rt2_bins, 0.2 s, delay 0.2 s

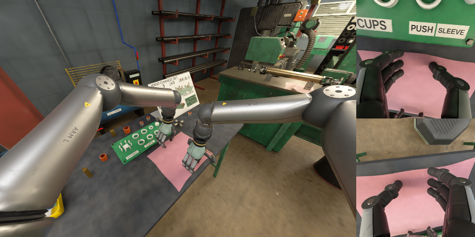R 483 -37 11, -11 10 -99, -76 64 15, 48, tips 0 -35 145, 23 31 147, 0 31 146, -23 31 147. L 619 125 11, -10 9 -99, 76 -64 -14, 49, tips 0 35 145, 23 -31 147, 0 -31 147, -23 -31 146. Base. Head 6 37. Camera 142 8 560, 79 8 -61, 10 -100 0

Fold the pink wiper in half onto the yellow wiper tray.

0 122 133 128 128 128 128 164 128 128 128 128 128 128 128 128 128 128 128 128 123 133 128 128 128 128 186 128 127 128 128 128 128 128 128 128 128 128 128 128 128 128 128 128
